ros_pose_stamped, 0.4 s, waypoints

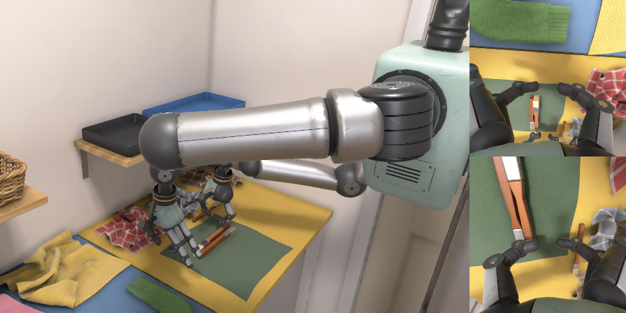R 568 -44 849, 12 0 -99, 99 2 12, 23, tips 0 -21 129, 23 103 129, 0 20 131, -23 102 129. L 559 198 884, 0 -1 -100, 100 0 0, 26, tips 0 23 129, 23 -103 129, 0 -20 130, -23 -100 131. Base. Camera -24 854 1549, 47 -79 -41, -84 -54 8
right_pose: {position: {x: 0.5683, y: -0.0442, z: 0.8489}, orientation: {x: 0.698, y: 0.713, z: 0.043, w: 0.045}}
right_gripper: {position: 0.0232}
right_thumb: {thumb_x: 0.0000, thumb_y: -0.0214, thumb_z: 0.1290}
right_index: {index_x: 0.0230, index_y: 0.1026, index_z: 0.1289}
right_middle: {middle_x: 0.0000, middle_y: 0.0195, middle_z: 0.1307}
right_ring: {ring_x: -0.0230, ring_y: 0.1023, ring_z: 0.1290}
left_pose: {position: {x: 0.5592, y: 0.1978, z: 0.8836}, orientation: {x: 0.707, y: 0.707, z: -0.001, w: 0.003}}
left_gripper: {position: 0.0258}
left_thumb: {thumb_x: 0.0000, thumb_y: 0.0231, thumb_z: 0.1287}
left_index: {index_x: 0.0230, index_y: -0.1028, index_z: 0.1289}
left_middle: {middle_x: 0.0000, middle_y: -0.0204, middle_z: 0.1303}
left_ring: {ring_x: -0.0230, ring_y: -0.1002, ring_z: 0.1313}
base: {forward: 0.0000, left: 0.0000, turn_left: 0.000}

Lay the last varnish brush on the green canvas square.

right_pose: {position: {x: 0.6456, y: -0.1373, z: 0.8345}, orientation: {x: 0.687, y: 0.722, z: 0.050, w: 0.055}}
right_gripper: {position: 0.0233}
right_thumb: {thumb_x: 0.0000, thumb_y: -0.0209, thumb_z: 0.1291}
right_index: {index_x: 0.0230, index_y: 0.1026, index_z: 0.1288}
right_middle: {middle_x: 0.0000, middle_y: 0.0194, middle_z: 0.1306}
right_ring: {ring_x: -0.0230, ring_y: 0.1022, ring_z: 0.1290}
left_pose: {position: {x: 0.5591, y: 0.1975, z: 0.8837}, orientation: {x: 0.707, y: 0.707, z: -0.001, w: 0.003}}
left_gripper: {position: 0.0263}
left_thumb: {thumb_x: 0.0000, thumb_y: 0.0230, thumb_z: 0.1287}
left_index: {index_x: 0.0230, index_y: -0.1027, index_z: 0.1290}
left_middle: {middle_x: 0.0000, middle_y: -0.0207, middle_z: 0.1304}
left_ring: {ring_x: -0.0230, ring_y: -0.1031, ring_z: 0.1286}
base: {forward: 0.0001, left: 0.0001, turn_left: 0.000}
